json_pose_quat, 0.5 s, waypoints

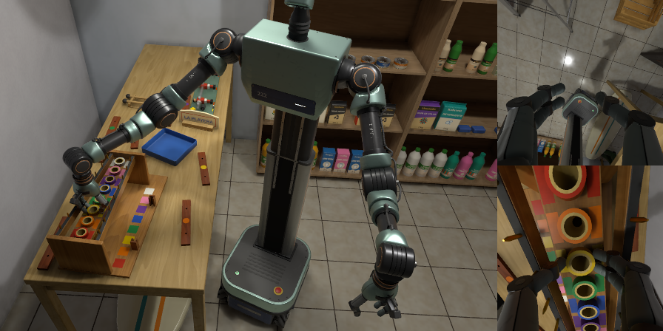R 571 -515 177, -1 -1 -100, 23 -97 1, 38, tips 0 -29 145, 12 26 146, -12 27 147. L 589 454 291, 0 1 -100, 58 -82 -1, 45, tips 0 31 145, 12 -30 146, -12 -31 147. Base. Camera 1204 322 1260, -69 -27 -67, -41 91 5
{"right": {"position": [0.571, -0.515, 0.177], "rotation": [0.003, 0.993, 0.115, -0.003], "gripper": 0.038, "thumb": [0.000, -0.029, 0.145], "index": [0.012, 0.026, 0.146], "middle": [-0.012, 0.027, 0.147]}, "left": {"position": [0.589, 0.454, 0.291], "rotation": [0.004, -0.953, -0.304, 0.000], "gripper": 0.045, "thumb": [0.000, 0.031, 0.145], "index": [0.012, -0.030, 0.146], "middle": [-0.012, -0.031, 0.147]}, "base": [0.000, 0.000, 0.000]}

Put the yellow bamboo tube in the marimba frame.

{"right": {"position": [0.570, -0.514, 0.192], "rotation": [0.004, 0.993, 0.115, -0.006], "gripper": 0.048, "thumb": [0.000, -0.032, 0.145], "index": [0.012, 0.032, 0.147], "middle": [-0.012, 0.032, 0.147]}, "left": {"position": [0.590, 0.453, 0.291], "rotation": [0.004, -0.953, -0.304, 0.001], "thumb": [0.000, 0.032, 0.145]}}
